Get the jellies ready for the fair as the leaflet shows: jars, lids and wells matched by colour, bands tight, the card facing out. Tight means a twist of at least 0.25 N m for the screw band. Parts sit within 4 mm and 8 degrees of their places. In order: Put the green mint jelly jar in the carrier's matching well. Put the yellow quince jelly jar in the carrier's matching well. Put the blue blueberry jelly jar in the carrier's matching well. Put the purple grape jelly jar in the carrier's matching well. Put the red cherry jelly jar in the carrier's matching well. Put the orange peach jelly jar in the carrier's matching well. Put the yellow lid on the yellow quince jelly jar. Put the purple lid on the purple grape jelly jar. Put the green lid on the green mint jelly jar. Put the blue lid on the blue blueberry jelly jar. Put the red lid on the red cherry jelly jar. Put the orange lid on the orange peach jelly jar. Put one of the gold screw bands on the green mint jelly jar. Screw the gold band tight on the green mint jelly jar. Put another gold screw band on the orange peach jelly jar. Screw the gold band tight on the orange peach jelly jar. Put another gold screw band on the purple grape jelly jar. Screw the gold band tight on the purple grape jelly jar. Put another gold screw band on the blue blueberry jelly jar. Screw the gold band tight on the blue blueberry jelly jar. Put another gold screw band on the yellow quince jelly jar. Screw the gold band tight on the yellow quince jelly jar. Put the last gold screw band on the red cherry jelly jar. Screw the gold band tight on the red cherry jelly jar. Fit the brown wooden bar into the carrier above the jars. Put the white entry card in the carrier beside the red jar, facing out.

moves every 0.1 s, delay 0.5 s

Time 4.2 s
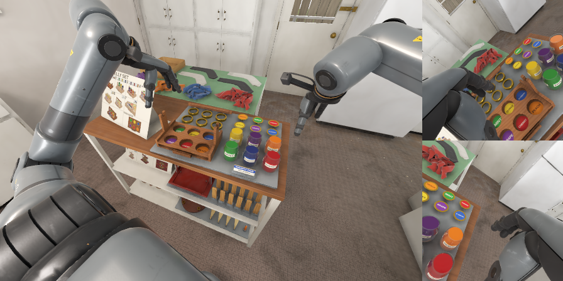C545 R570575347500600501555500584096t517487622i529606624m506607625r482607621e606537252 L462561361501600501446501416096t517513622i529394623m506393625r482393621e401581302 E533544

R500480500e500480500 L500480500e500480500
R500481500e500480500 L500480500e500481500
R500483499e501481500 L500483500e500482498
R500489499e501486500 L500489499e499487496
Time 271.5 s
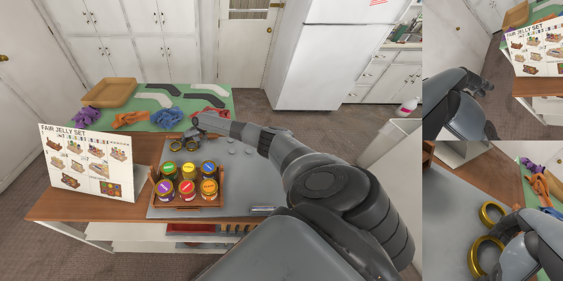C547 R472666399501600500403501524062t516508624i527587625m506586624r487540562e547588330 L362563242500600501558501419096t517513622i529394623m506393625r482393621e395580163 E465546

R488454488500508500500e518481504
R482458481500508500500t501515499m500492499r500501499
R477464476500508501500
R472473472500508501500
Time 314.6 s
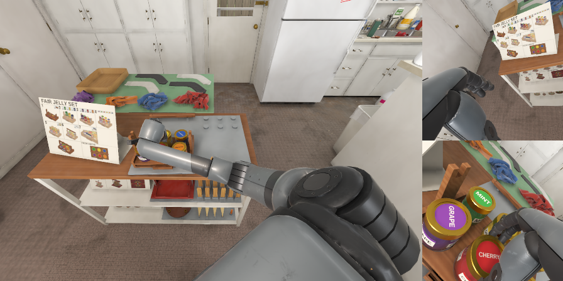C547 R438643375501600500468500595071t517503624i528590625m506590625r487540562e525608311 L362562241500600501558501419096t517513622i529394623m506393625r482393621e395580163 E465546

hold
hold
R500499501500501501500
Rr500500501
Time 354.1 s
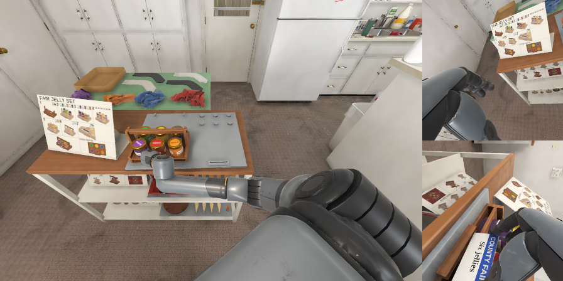C547 R433653368504559580400502503061t517493624i528597626m506544568r487541561e539616304 L362562242500600501558501419096t517513622i529394623m506393625r482393621e395580163 E465546

hold
hold
R500498500t500502501i500498501
R499495500
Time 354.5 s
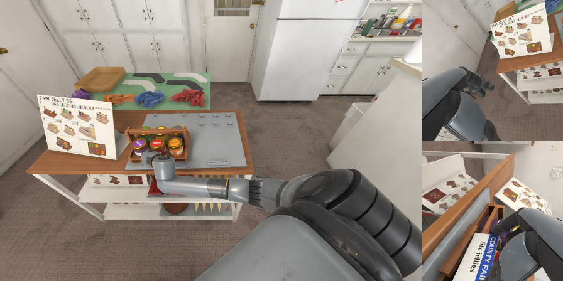C547 R434653368504559580400502503061t517493624i528597626m506544568r487541561e540616304 L362562242500600501558501419096t517513622i529394623m506393625r482393621e395580163 E465546

R495495502
R491497503
R493498502
hold
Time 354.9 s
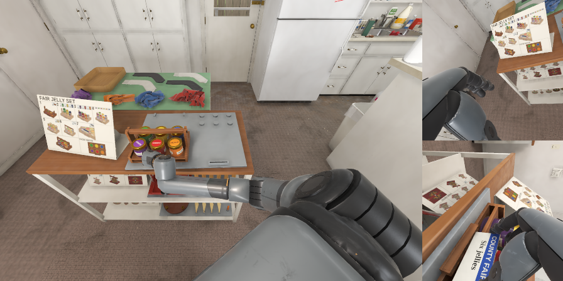C547 R434653368504559580400502503059t516496624i528600626m506544568r487541561e540616304 L362562242500600501558501419096t517513622i529394623m506393625r482393621e395580163 E465546

hold
hold
R501502499499500498500
R501504499498501497500
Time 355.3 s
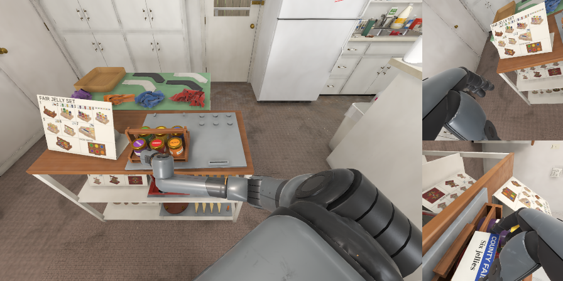C547 R432651369504559580400502503060t516495624i528599626m506544568r487541561e538615304 L362562242500600501558501419096t517513622i529394623m506393625r482393621e395580163 E465546

R501503499499501498500
R501502499
R502501499
R503501499
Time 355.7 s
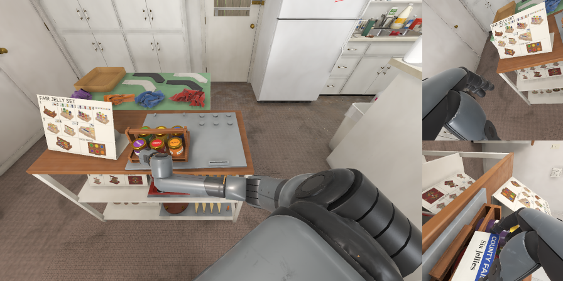C547 R431651369504559580400503503060t516495624i528599626m506544568r487541561e538615304 L362562242500600501558501419096t517513622i529394623m506393625r482393621e395580163 E465546

R503500499
R503500499
R503500499
R503501499
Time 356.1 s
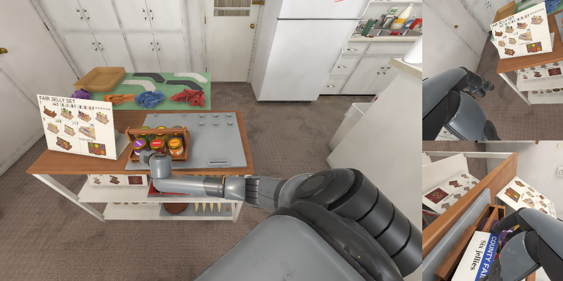C547 R432653368506560580400506504060t516495624i528599626m506544568r487541561e537615305 L362562242500600501558501419096t517513622i529394623m506393625r482393621e395580163 E465546

R503501499
R503501499
hold
hold
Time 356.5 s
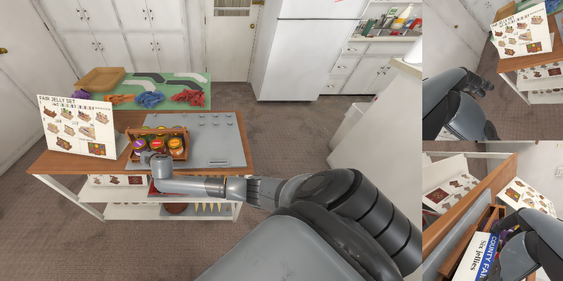C547 R433653368506560579400505504060t516495624i528599626m506544568r487541561e538615304 L362562242500600501558501419096t517513622i529394623m506393625r482393621e395580163 E465546

hold
R497500501497501500500
R494500502495502500500
R492500502496501500500
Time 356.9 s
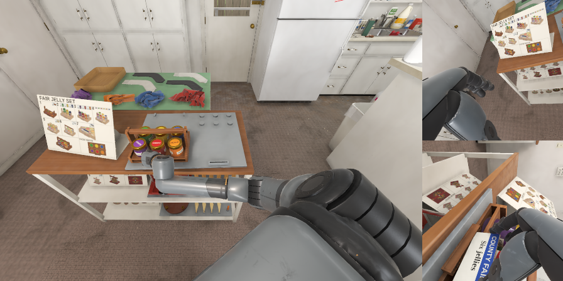C547 R434653367506560579400505504060t516495624i528599626m506544568r487541561e540616304 L362562242500600501558501419096t517513622i529394623m506393625r482393621e395580163 E465546

R492501500497500500500
R495501500
R499502500498500501500
R501503501498500502500
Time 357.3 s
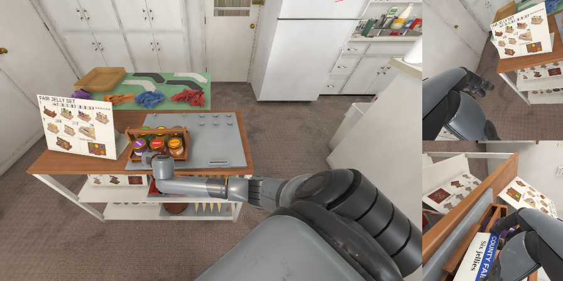C547 R434654367507562578400506504060t516495624i528599626m506544568r487541561e539615304 L362562242500600501558501419096t517513622i529394623m506393625r482393621e395580163 E465546

R502503501499500502500t501502501i500497501
R503504501499500504500
R504504501499499506500
R503503500499499505500e509502499
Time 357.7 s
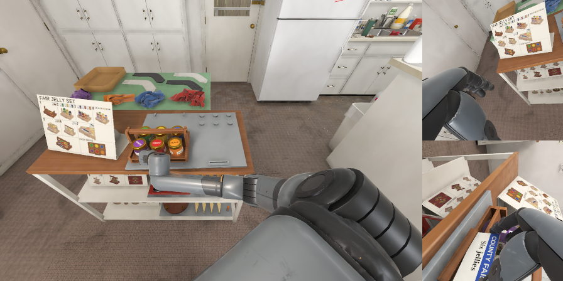C547 R431654368508565575400506505060t516495624i528599626m506544568r487541561e536615305 L362562242500600501558501419096t517513622i529394623m506393625r482393621e395580163 E465546

R502502500500500504500
R501501500
hold
hold
